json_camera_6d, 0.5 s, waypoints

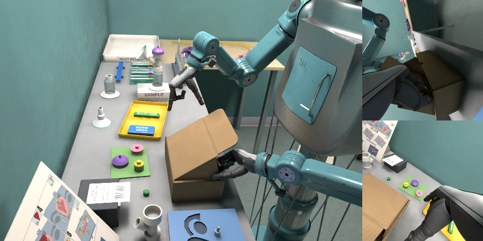R 13 -55 1049, 16 92 35, -98 18 -1, 71, tips 15 -12 123, 15 104 124, 6 44 74. L 102 154 886, -88 43 17, 13 58 -80, 0, tips 17 -32 124, 20 -45 123, 6 -45 62. Base. Camera 684, 6 -85 -52
{"right": {"position": [0.013, -0.055, 1.049], "rotation": [0.067, 0.346, -0.936, -0.984, 0.176, -0.006], "gripper": 0.071, "thumb": [0.015, -0.012, 0.123], "index": [0.015, 0.104, 0.124], "middle": [0.006, 0.044, 0.074]}, "left": {"position": [0.102, 0.154, 0.886], "rotation": [0.446, 0.688, 0.572, 0.134, 0.581, -0.803], "gripper": 0.000, "thumb": [0.017, -0.032, 0.124], "index": [0.020, -0.045, 0.123], "middle": [0.006, -0.045, 0.062]}, "base": [0.000, 0.000, 0.000]}

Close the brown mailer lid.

{"right": {"position": [-0.014, 0.012, 0.982], "rotation": [-0.404, 0.149, -0.902, -0.845, 0.315, 0.431], "gripper": 0.071, "thumb": [0.016, -0.013, 0.123], "index": [0.015, 0.106, 0.124], "middle": [0.006, 0.044, 0.074]}, "left": {"position": [0.102, 0.155, 0.887], "rotation": [0.447, 0.688, 0.572, 0.133, 0.581, -0.803], "gripper": 0.000, "thumb": [0.019, -0.042, 0.122], "index": [0.019, -0.035, 0.119], "middle": [0.006, -0.045, 0.063]}, "base": [0.000, 0.000, 0.000]}
